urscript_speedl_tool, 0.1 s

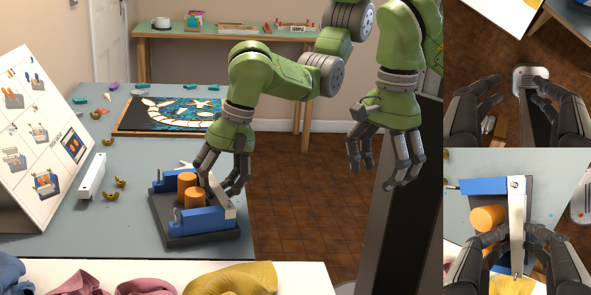R 4 444 801, -22 97 -7, 92 23 32, 17, tips 18 -15 147, 18 17 147, -18 17 146, -18 -16 146. L 279 344 693, 0 100 0, -53 0 85, 51, tips 18 34 147, 18 -34 147, -18 -34 147, -18 34 147. Base. Camera 500, 1 40 91, 100 -3 0

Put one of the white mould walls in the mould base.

speedl(in_tool([0.000, 0.000, 0.000, 0.00, 0.00, 0.00]), a=5) # right
rq_move(250) # right
set_thumb([0.000, -0.093, 0.037]) # right
set_index([0.000, 0.138, 0.073]) # right
set_middle([0.000, 0.123, 0.063]) # right
set_ring([0.000, -0.102, 0.046]) # right
speedl(in_tool([0.000, 0.000, 0.000, 0.00, 0.00, 0.00]), a=5) # left
rq_move(150) # left
set_thumb([0.000, 0.000, 0.000]) # left
set_index([0.000, 0.000, 0.000]) # left
set_middle([0.000, 0.000, 0.000]) # left
set_ring([0.000, 0.000, 0.000]) # left
set_base([0.000, 0.000, 0.00])
